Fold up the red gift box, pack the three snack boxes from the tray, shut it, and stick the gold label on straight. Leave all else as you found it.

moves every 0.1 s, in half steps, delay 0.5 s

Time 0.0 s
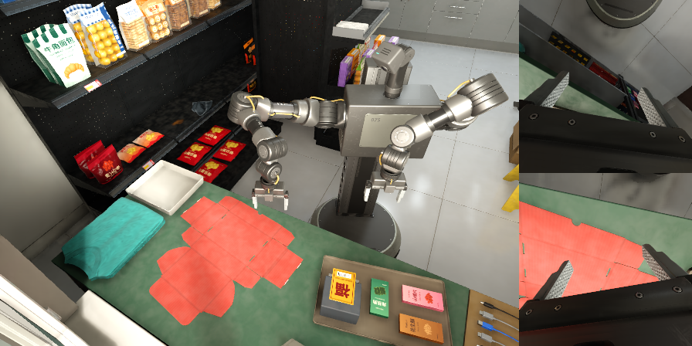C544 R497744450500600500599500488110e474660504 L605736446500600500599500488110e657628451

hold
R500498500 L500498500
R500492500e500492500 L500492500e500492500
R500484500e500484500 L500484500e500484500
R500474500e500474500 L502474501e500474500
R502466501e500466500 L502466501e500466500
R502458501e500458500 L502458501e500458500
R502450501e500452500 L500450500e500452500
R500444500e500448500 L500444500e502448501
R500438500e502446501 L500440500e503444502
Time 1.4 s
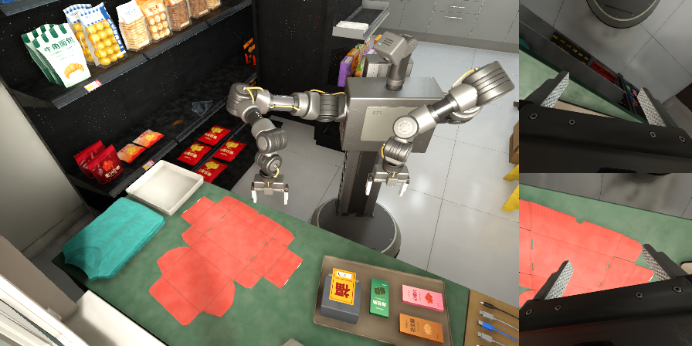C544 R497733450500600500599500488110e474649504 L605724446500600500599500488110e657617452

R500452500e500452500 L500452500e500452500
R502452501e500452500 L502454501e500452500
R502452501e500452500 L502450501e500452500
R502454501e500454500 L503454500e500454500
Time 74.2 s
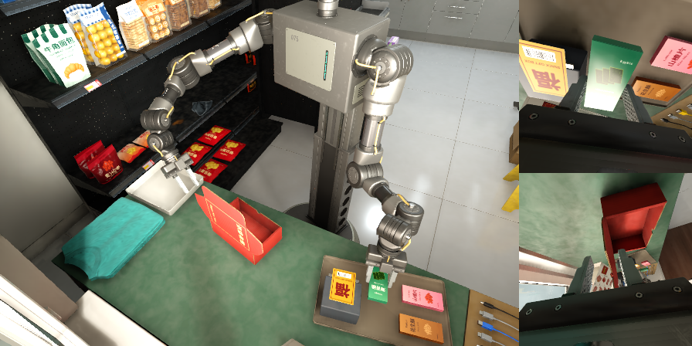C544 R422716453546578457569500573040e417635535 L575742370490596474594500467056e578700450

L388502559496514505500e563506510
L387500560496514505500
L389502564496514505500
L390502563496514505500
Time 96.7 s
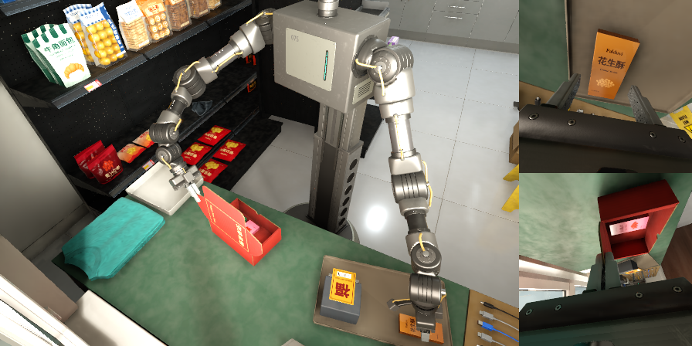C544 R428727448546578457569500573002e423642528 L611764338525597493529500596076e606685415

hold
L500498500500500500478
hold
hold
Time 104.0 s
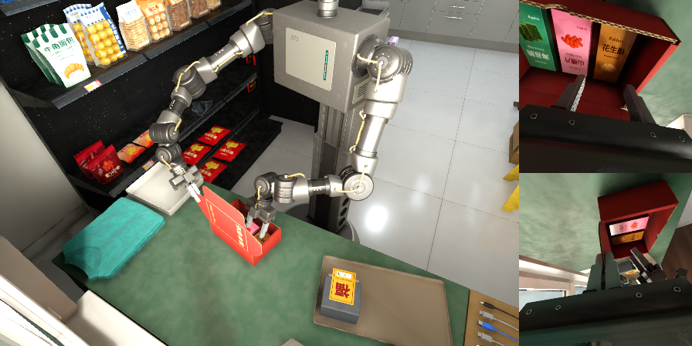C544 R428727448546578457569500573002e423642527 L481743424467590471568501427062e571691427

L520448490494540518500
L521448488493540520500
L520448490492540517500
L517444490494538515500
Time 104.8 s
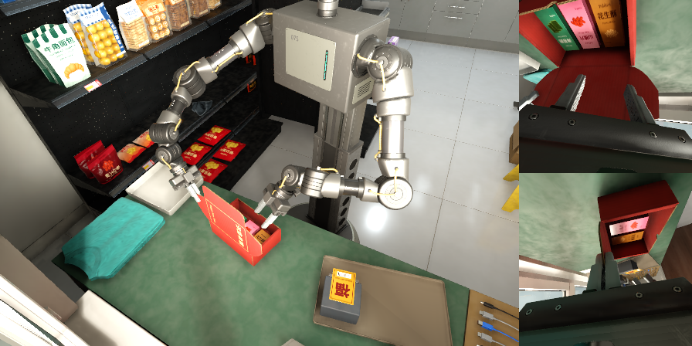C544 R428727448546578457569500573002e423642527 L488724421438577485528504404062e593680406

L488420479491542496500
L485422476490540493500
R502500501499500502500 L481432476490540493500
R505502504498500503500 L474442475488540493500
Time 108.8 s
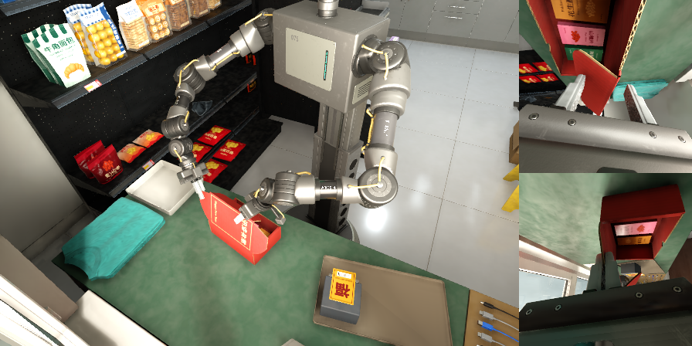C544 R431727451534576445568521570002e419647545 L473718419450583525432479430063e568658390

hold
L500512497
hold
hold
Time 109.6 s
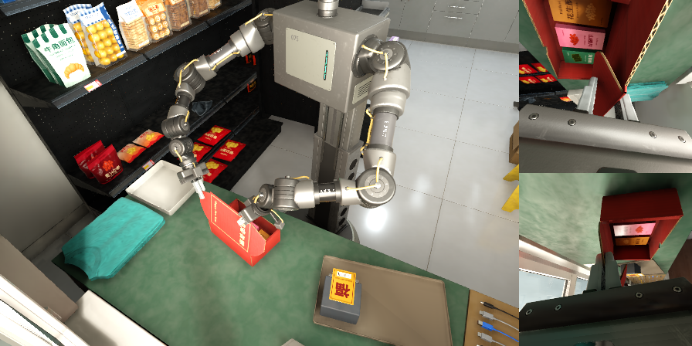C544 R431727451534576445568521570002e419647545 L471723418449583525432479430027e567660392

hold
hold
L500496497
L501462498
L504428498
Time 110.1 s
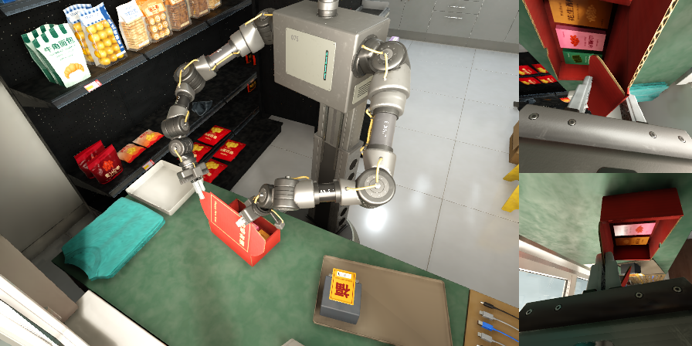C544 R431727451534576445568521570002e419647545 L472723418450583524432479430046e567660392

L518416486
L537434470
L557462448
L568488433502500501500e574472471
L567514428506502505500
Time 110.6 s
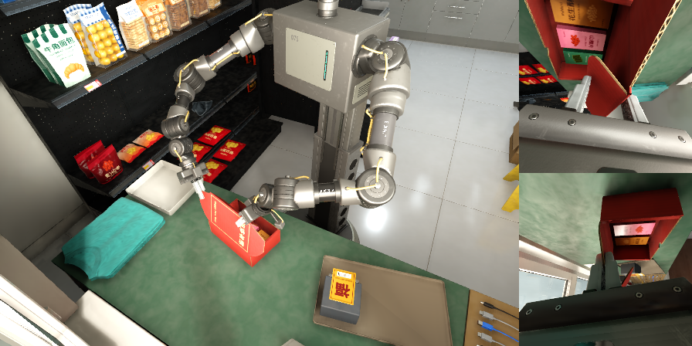C544 R431727451534576445568520570002e419647545 L472720418450583524432479430046e567658390

L560534430508502509500
L546554439512504511500
L527564450510504513500
L497574478508502509500
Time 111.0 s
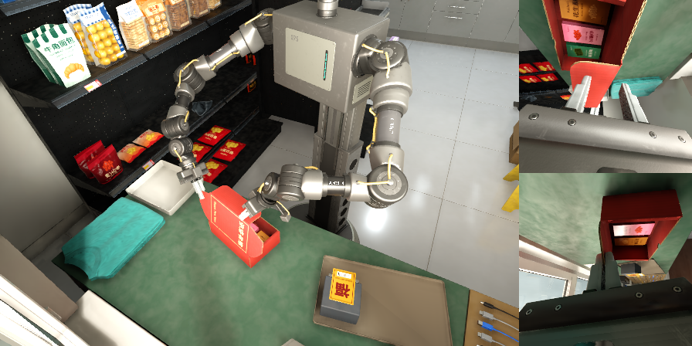C544 R431727451533576445568521570002e419647545 L479709411450583524432479430046e576652384

L473576502504500505500
L471552516502500501500
L483524510
hold
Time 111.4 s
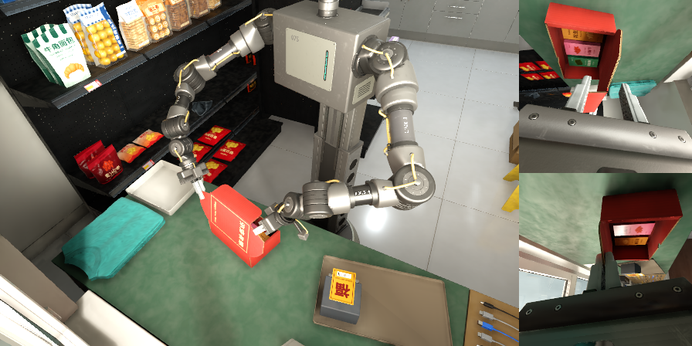C544 R431727451534576445568521570002e419647545 L490715399446579529432479430046e588653384

hold
hold
hold
L500500500500500500460
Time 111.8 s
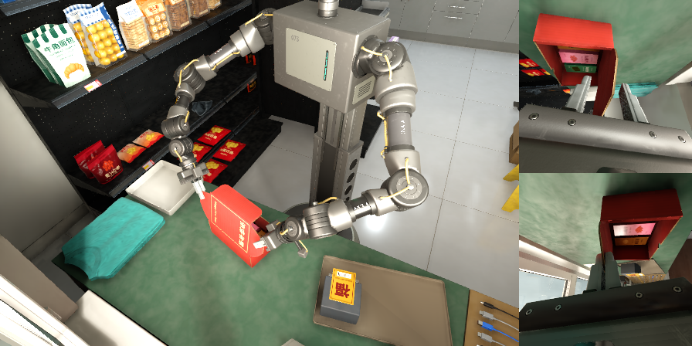C544 R431727451534576445568520570002e419647545 L486727398444576532432479430046e584658387

L500500500500500500460
L500500500500500500460
hold
hold
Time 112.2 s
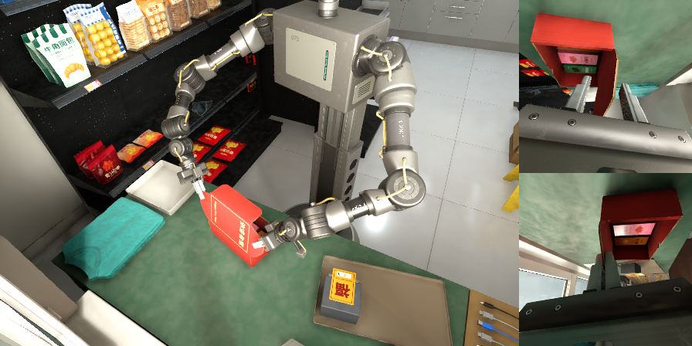C544 R432727451534576445568521570002e419647545 L486727398444576532432479430046e584658387

hold
hold
hold
R504502505498516499500 L502502507502486504500
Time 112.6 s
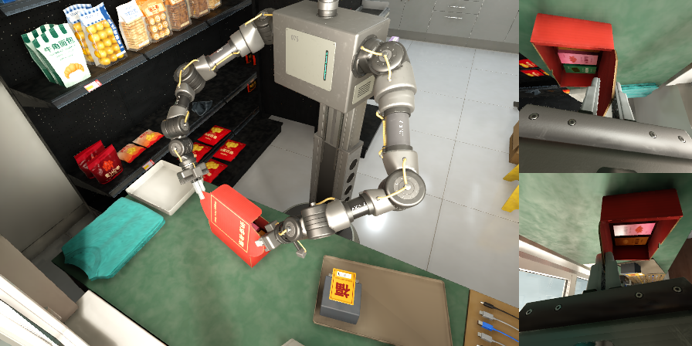C544 R432727451534576445568521570002e419647545 L486727398444576532432479430005e584658387

R508504509495530496500 L506502509504470505500
R513506510492542494500 L509504514506458509500
R514506511492544494500 L510504517507456508500
R516506509493544492500 L508504516507456508500
R514506508492542491500 L504504515507456508500
R515506506490542493500e520536543 L504504515506456509500
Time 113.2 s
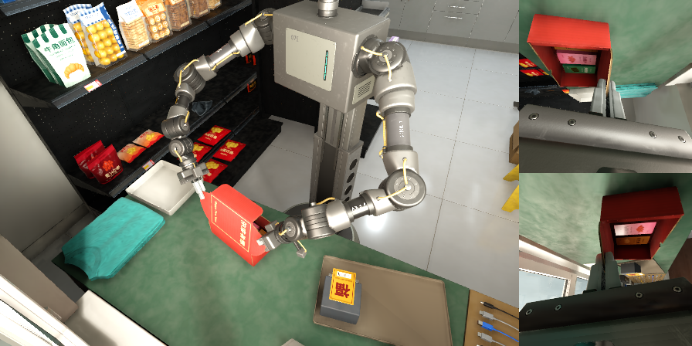C544 R432727451532575442572521567002e419649549 L487727399441575529436479426002e588660388

R515506506490544493500e522536537 L502504517506458509500
R516506505490544493500 L502506517506458509500
R518506503490542493500 L501504518506458509500
R518506503489542494500 L501506518506456512500
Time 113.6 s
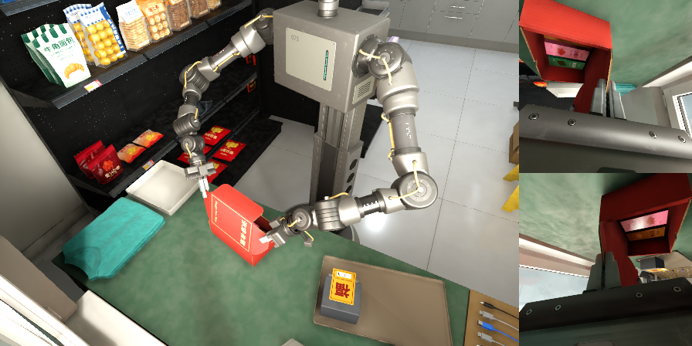C544 R434728453516572432588521543002e422657560 L489728401432572514460479411002e598666394

R519506502489542494500 L498506519506458512500
R519506502488542496500 L498506519505458514500
R520506500489542494500 L498504519506458512500e501550566
R520506497488542493500 L497504518506458512500e493550570
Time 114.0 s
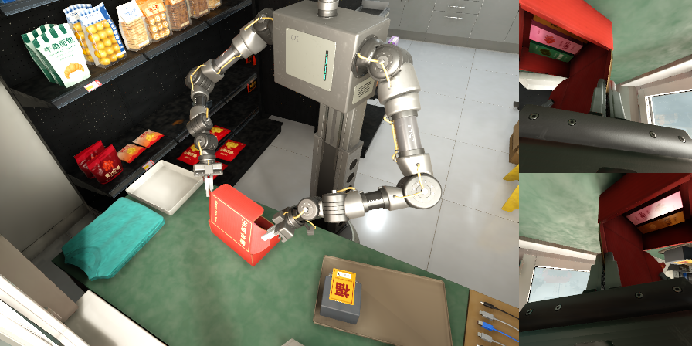C544 R437729454499567426597519516002e427664566 L489729404426567497487481403002e605674401

R518506496488540493500 L497504518506458512500e484550575
R518506496486540495500 L495504516505458514500
R520506497486540495500 L496504519505458514500
R520508497485540494500 L496506519504460515500
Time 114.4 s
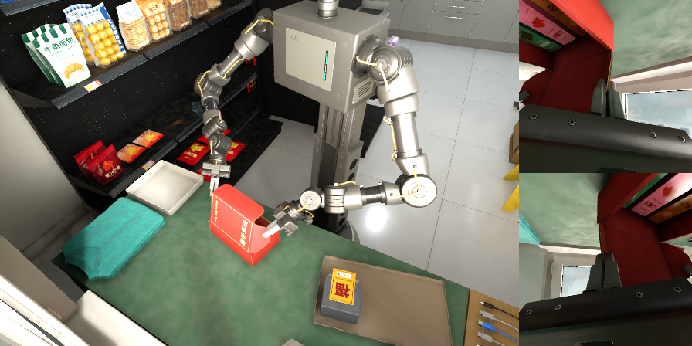C544 R441730455477561424597516484002e435673569 L490730408425561475519484403002e607683413

R520508497484540495500e571546458 L496506519505460516500
R520510497481540498500e576544452 L496508519503460520500
R520512497478538499500 L497510518502462521500
R520514500476534502500 L498512519498466523500
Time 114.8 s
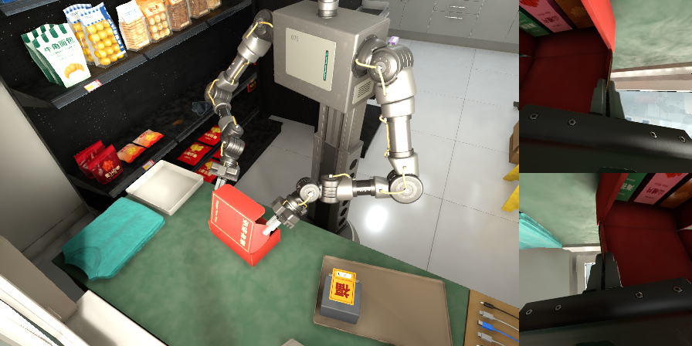C544 R443730454462557428591511461002e446683566 L489730410429557459543489410002e603692428

R520516503475528506500 L503514520495472524500
R518524509472518514500 L507522520485482526500
R516530515470508523500 L514528518477492528500
R514534518470500530500e565520504 L515532516470500527500
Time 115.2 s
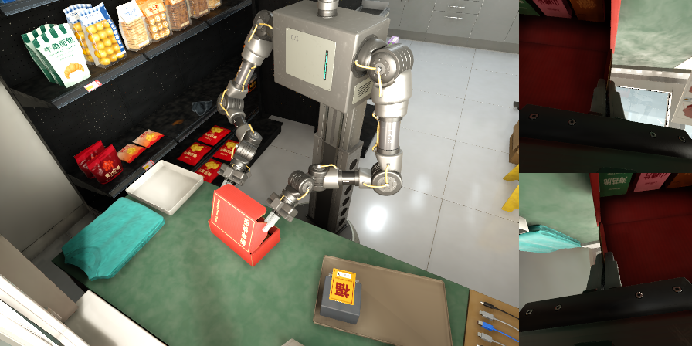C544 R447732454443550435576502435002e461692557 L489732414437549440568498427002e595699446

R514534518473496532500e570518497 L516532515468504526500
R511536518476492535500 L516534512466508522500
R508534516481490536500 L514532508465512516500
R504522511489492524500 L509520504476508509500
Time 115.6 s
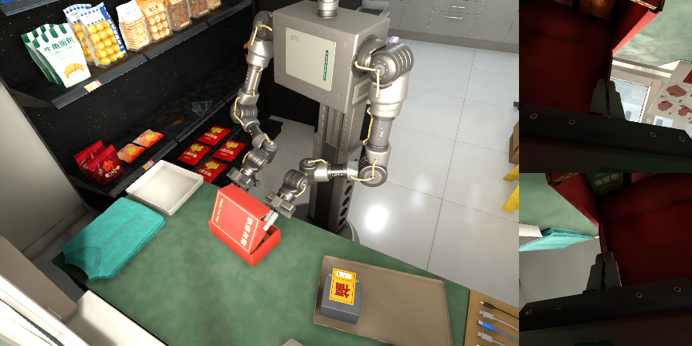C544 R450736455431533436567495426002e474697553 L490736418438532428577505436002e592701457

L503508502489504504500
hold
R502502501500500500500
hold
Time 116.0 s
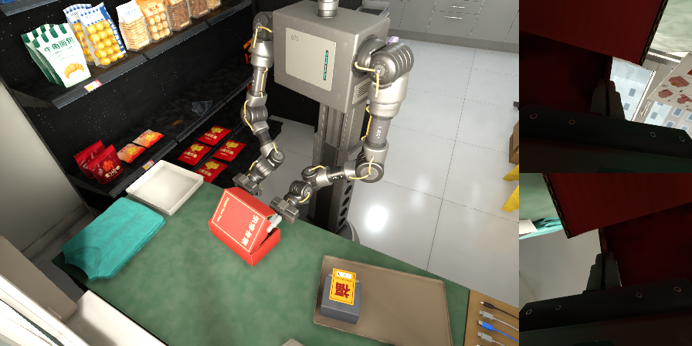C544 R452741458430510430571498429002e486700552 L492741420432509427574503432002e589702462

L500500500
hold
R500500500 L500500500500500500514
hold
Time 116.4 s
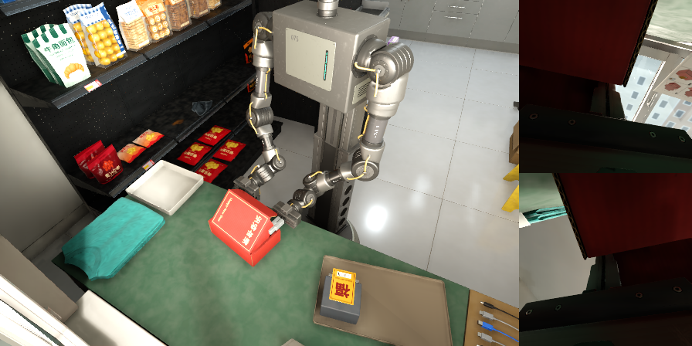C544 R453743459431502428572501431002e488700550 L493743420430502428572499430002e587702463

hold
hold
hold
hold
L513500512
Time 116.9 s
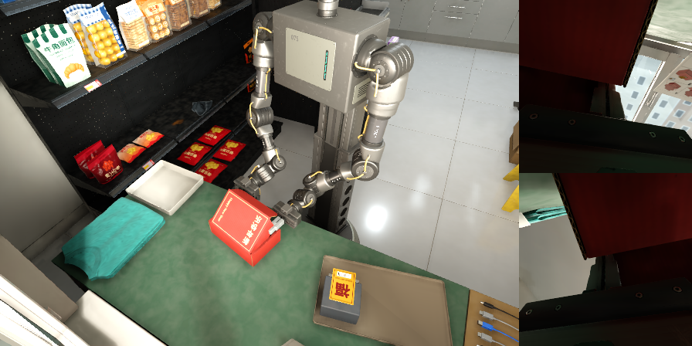C544 R453743459431502428572501431002e488700550 L493743420430502428572499430012e587702463

L536498535501502498500
L557494538506504495500e570498490
L564486515514510488500
L556480485520516483500
L546476469526520479500
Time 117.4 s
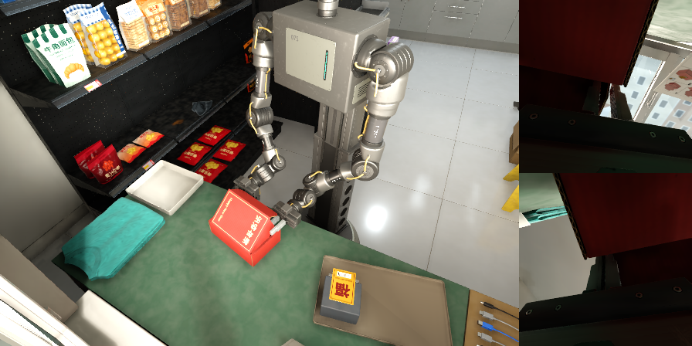C544 R453743459431502428573501431002e488700550 L494743420430502428572499430016e588702463

L527470468528520479500
L508464473530522477500
L487458480530522477500
L475456484528522476500
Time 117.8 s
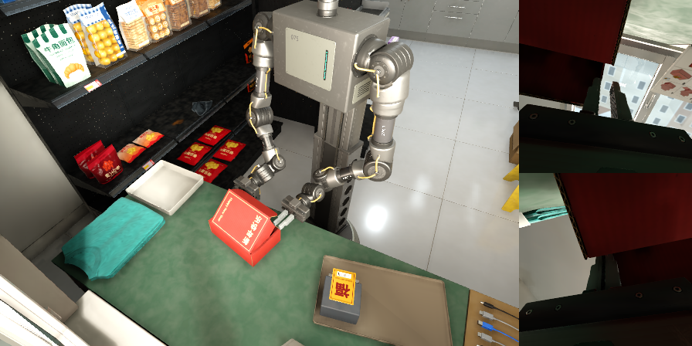C544 R453743459431502427573501431002e488700550 L504741424427512433568500427016e604700456

L468456486528522476500
L465454486528522476500
L466456489530522477500e479440384
L463460492530522477500e466430379
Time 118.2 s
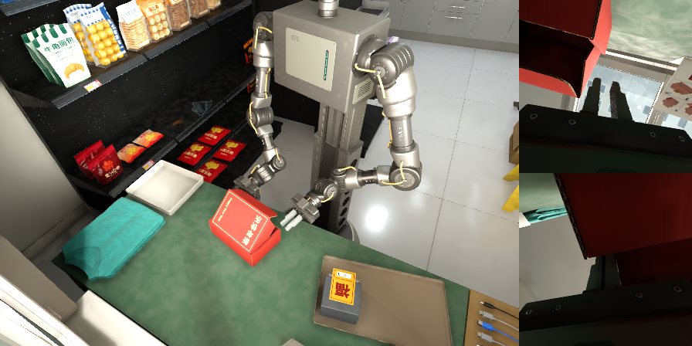C544 R453743459431502428572501431002e488700550 L507735419422534447558506418016e617693437

L458468496530522477500
L454480501528520476500
L450492507529520474500
L444502511530522473500
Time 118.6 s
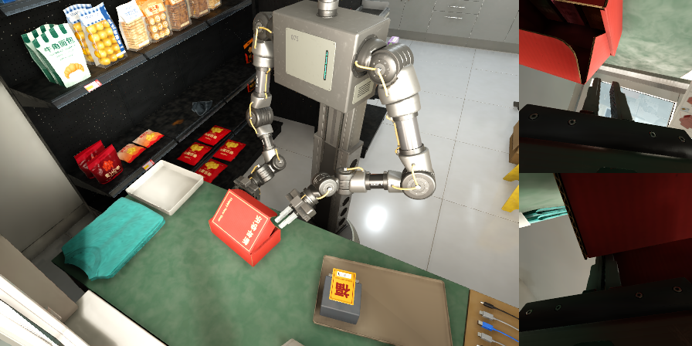C544 R453743459431502428573501431002e488700550 L501727417423554466547513413016e616684419

L441508516532522474500
L440512520531520476500
L444514525527516478500
L448514529522514481500
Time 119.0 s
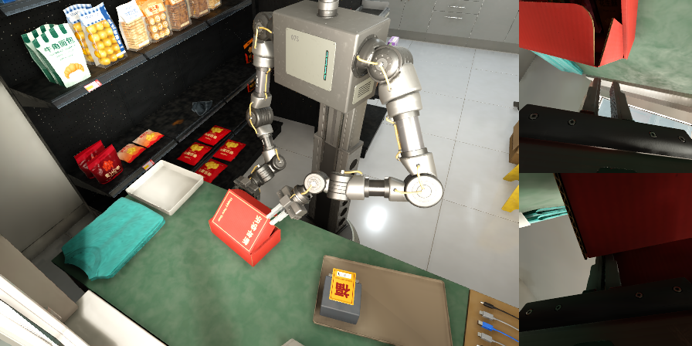C544 R453743459431502428572501431002e488700550 L492722417430571489537523410016e605673401

L459516532515510486500
L465520534509508492500
L471522536505504496500
L474522535
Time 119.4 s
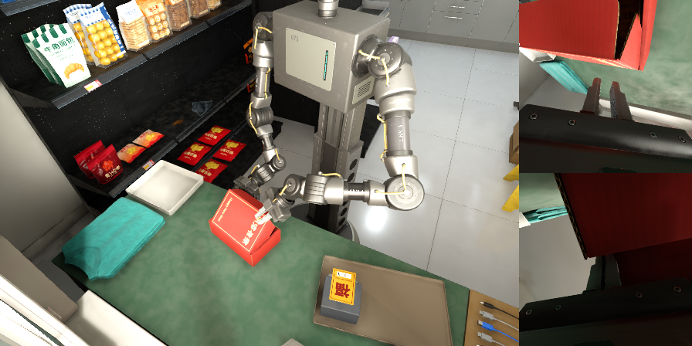C544 R453743459431502428572501431002e488700550 L481724420441580510531534411016e585668395

L482518531
hold
L496504505
hold
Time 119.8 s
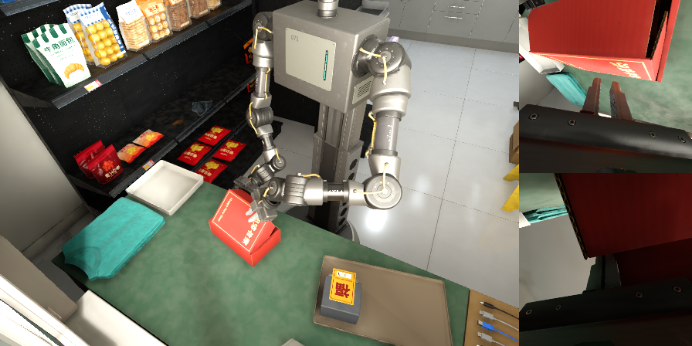C544 R453743459431502428573501431002e488700550 L475727426446582517529537412016e573669397

hold
R500502500500500500514 L500500500500500500540
L500500500500500500540
L500500500500500500540
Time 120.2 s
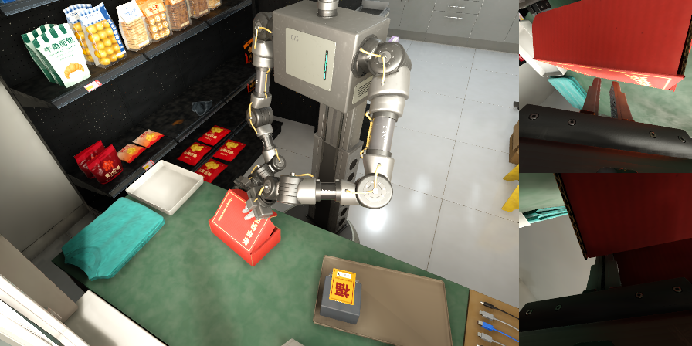C544 R453743459431502427573501431002e488700550 L473730430446582517529538412016e571671400

L502500501500500500540
R500498500 L502500501500500500537
hold
hold
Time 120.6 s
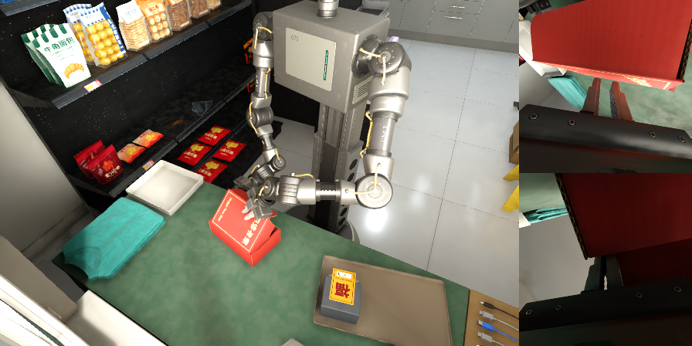C544 R453744459431502427573501431016e488700550 L473730430446582517529538412018e571671400

hold
R505500506
R533500532e521508536
R563498562e543512570
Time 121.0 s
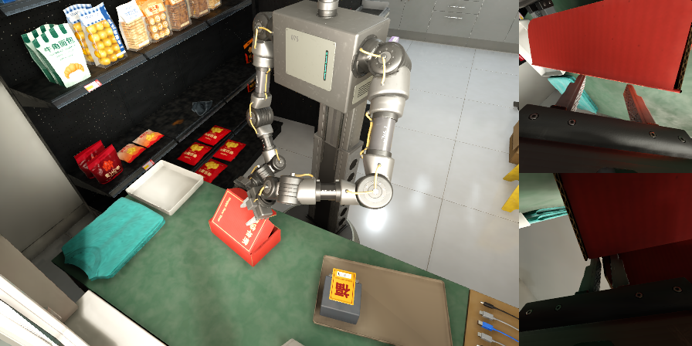C544 R453743459431502427573501431016e488700550 L473730430445582517529538412070e571671400

R581494578501500498500e552512591
R580488570504496498500e542506594
R565482536509484494500e505500586
R553474500514472491500
R545468476518466489500
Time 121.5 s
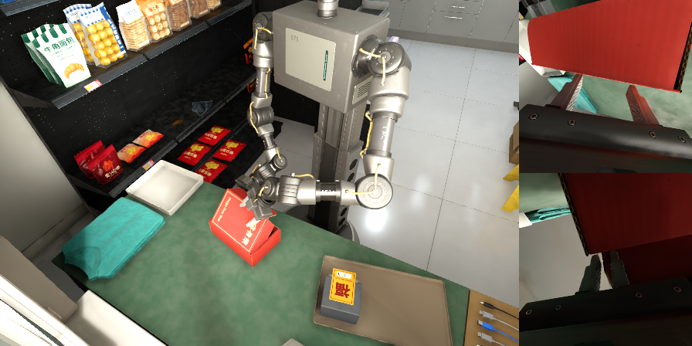C544 R460743466431502427573501431016e492701556 L473730429445582518529538412070e571671400

R547466468518464489500
R553470452518464489500 L502502501
R558472436518464489500 L503504502498502499500
R564476415518464489500e451494456 L506508505498504499500
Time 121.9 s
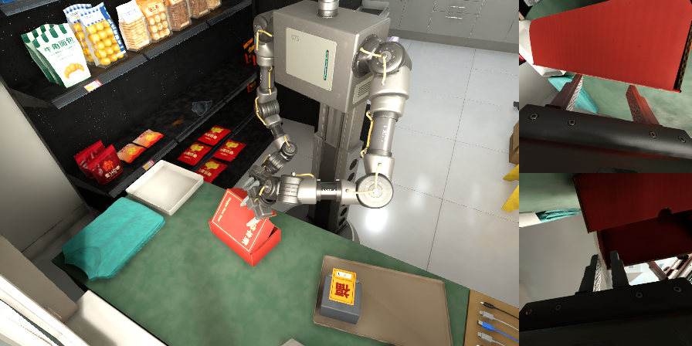C544 R471740472438509422578502437016e494701572 L473729430445582517529538412070e571671400

R561480406518466489500e457494438 L506510505497504498500
R543494412514474491500e469496434 L506510505
R520508433509484494500e481496446 L504508505498502499500
R496520455505492496500 L504506505
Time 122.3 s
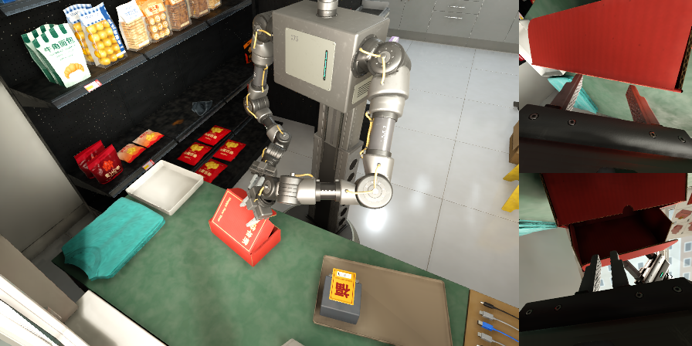C544 R482734462460525412591502459016e482699575 L473730430446582517529538412070e571671400

R481522466 L504502505
R474532475 L504504505498502499500
R476540482 L505510504495504496500
R488546493 L508520509492508494500e487496500
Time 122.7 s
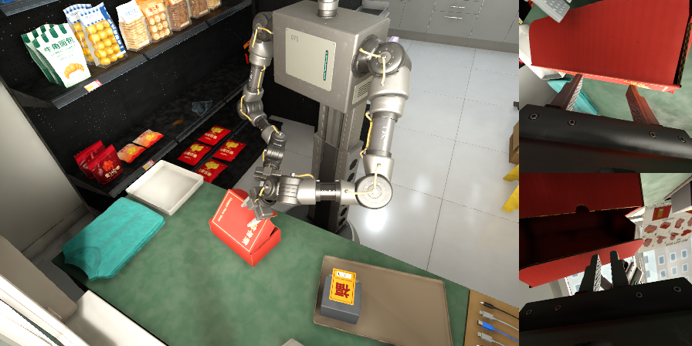C544 R489733448475533409596500473016e476698565 L474732430447583517528536411070e571672400

R498548506 L510526513487510490500
R508544513 L514536518481514486500
R512538521 L514544518478514483500
R514516551 L514550515478512483500
